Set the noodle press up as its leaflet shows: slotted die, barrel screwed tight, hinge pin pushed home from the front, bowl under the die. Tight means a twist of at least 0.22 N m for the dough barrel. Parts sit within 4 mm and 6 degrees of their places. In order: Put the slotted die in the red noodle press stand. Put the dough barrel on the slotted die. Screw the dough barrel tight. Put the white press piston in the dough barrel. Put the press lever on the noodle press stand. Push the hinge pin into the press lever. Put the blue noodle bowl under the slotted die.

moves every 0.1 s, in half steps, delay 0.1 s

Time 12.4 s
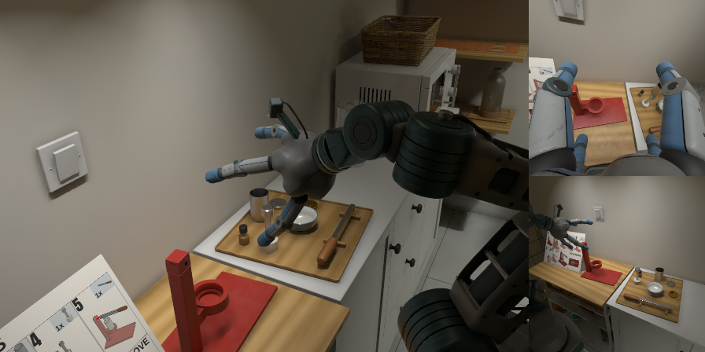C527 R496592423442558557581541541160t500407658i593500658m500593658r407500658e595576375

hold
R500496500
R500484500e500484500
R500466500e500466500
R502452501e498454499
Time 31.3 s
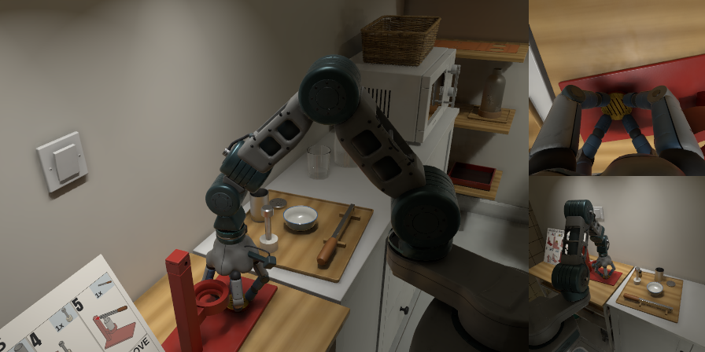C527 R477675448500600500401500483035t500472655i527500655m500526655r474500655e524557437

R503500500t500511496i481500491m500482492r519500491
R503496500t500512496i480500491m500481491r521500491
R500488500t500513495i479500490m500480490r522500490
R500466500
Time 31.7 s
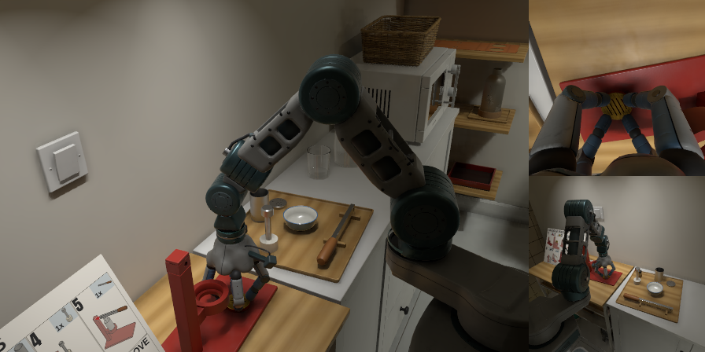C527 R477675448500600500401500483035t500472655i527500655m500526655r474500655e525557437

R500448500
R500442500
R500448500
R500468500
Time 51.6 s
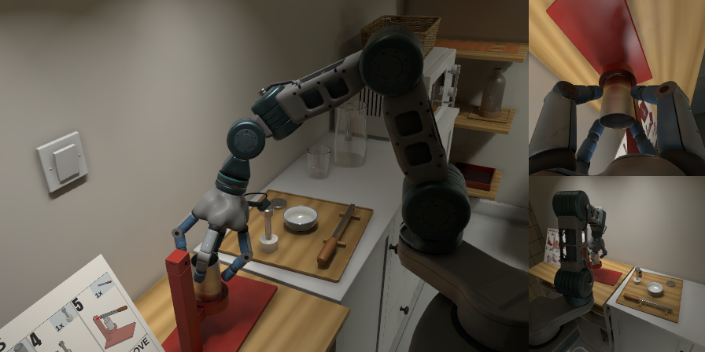C527 R465641432466591476510478403068t500456657i543500657m500543657r457500658e549546439

R500500500535404526500r505500500
R498500499528428520500t500505500i495500500m500496500r505500500
R500500500514464511500t500504500i499500500m500496500r504500500
R500500500505488504500t500501500i498500499m500499500r502500499
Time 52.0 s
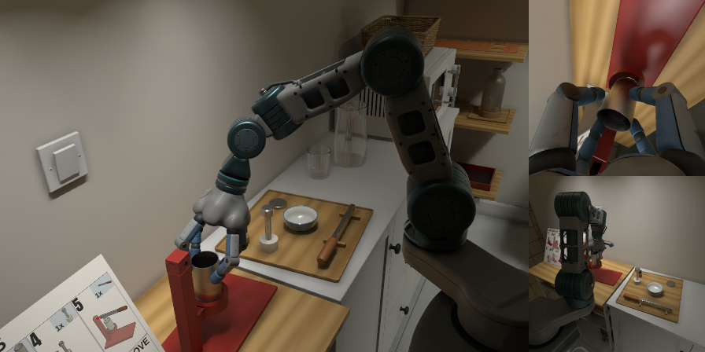C527 R466641432466591476564504424058t500462657i540500658m500539657r461500658e550547440

R500500500t500505498i489500497m500492498r510500497
Rt500510497i481500494m500485495r518500494
Rt500512495i477500492m500481493r522500492
Rt500509497i479500493m500484494r520500493
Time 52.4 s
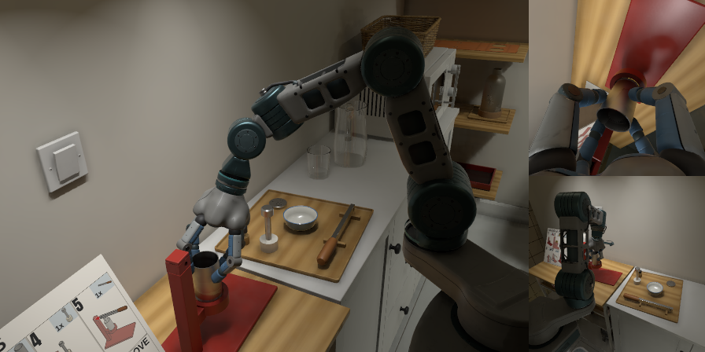C527 R466641432466591476566505425050t500466656i538500657m500535656r463500657e550547440

R500498500488528493500t500507497i481500493m500486495r518500493
R500498500473568483500i482500494
R500498500465592476500t500506498r518500494
R500498500462598474500t500507498i480500493m500484494r519500493
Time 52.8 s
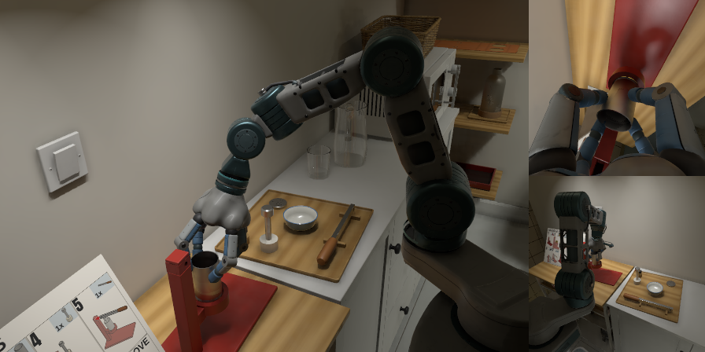C527 R465641432466591476547494412050t500467655i538500657m500536656r463500657e549547439

R500500500459598474500t500508498i478500492m500481493r521500492
R500500500459600474500
R498500499459600474500i480500493r519500493
R500502497459598474500m500480492r517500494
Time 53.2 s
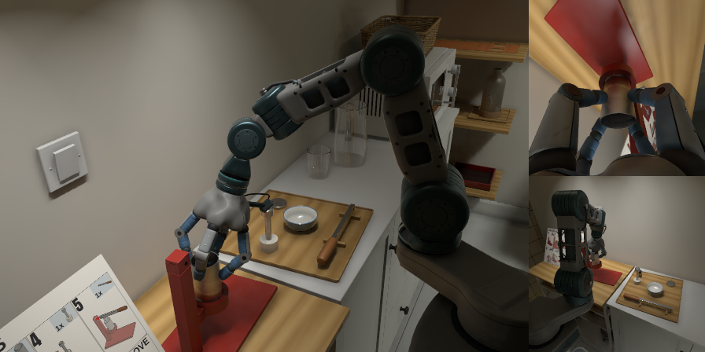C527 R466640432465591477466465413052t500467655i536500657m500538658r466500656e549546437

R498502499458598476500i482501493r515501495
R498502499456598474500e496502505
R497502497457598477500
R497502497457598477500i482501494m500477491r513501496
